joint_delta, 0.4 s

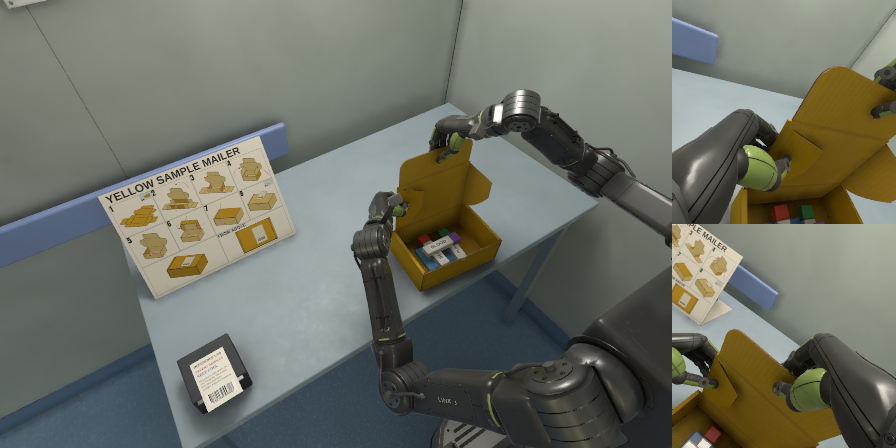R joints 78 13 -47 91 42 -93 47, 578 -3 1063, 14 19 -97, 97 17 17, 0, tips 16 42 123, 20 55 125, 4 51 125, -12 47 121, -27 50 109. L joints 36 21 -13 98 63 -65 46, 572 84 954, 2 -89 -46, -100 -1 -1, 0, tips 15 -47 119, 17 -61 124, 4 -62 124, -13 -62 122, -28 -62 109. Torso joints 339. Base. Camera 38 557 1687, 59 -30 -75, -50 -87 -5

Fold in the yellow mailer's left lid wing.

R474535459614425525547500t501537478i499473485m501492496r501494497l500501500 L501501499498500496501500t505477487i503522490m500509496r501505498l500499500 B500500500
